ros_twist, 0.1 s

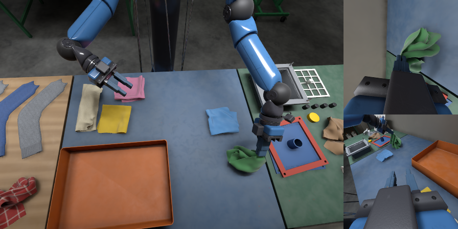R 431 -132 205, 44 82 -37, 88 -47 1, 29. L 643 380 133, 72 2 -69, -69 -2 -72, 2. Base. Camera 738 10 704, -39 5 -92, 0 100 6

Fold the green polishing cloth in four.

right_twist: {linear: {x: 0.000, y: 0.000, z: 0.000}, angular: {x: 0.00, y: 0.00, z: 0.00}}
right_gripper: {position: 0.029}
left_twist: {linear: {x: -0.006, y: -0.005, z: 0.049}, angular: {x: 0.00, y: 0.00, z: -0.04}}
left_gripper: {position: 0.000}
cmd_vel: {linear: {x: 0.000, y: 0.000}, angular: {z: 0.00}}
